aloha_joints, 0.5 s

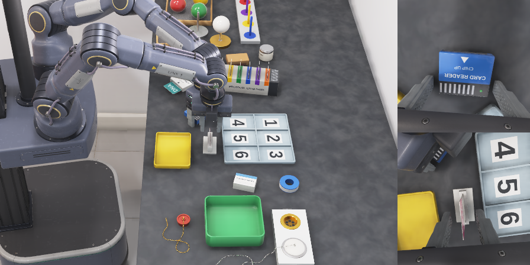R joints 23 26 12 85 -19 66 -81, 492 -340 78, 3 14 -99, 97 -24 0, 36. L joints -40 76 10 42 -25 78 -6, 499 -213 13, 0 0 -100, 85 52 0, 90. Torso joints 403. Camera 136 -1720 1380, 17 71 -68, 98 -21 2
[-0.701, 1.329, 0.179, 0.730, -0.433, 1.363, -0.103, 0.82, 0.399, 0.447, 0.215, 1.491, -0.323, 1.152, -1.420, 0.33, 0.403]

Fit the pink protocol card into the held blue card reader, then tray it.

[-0.702, 1.330, 0.179, 0.728, -0.432, 1.366, -0.102, 0.45, 0.399, 0.448, 0.215, 1.490, -0.322, 1.154, -1.421, 0.00, 0.403]
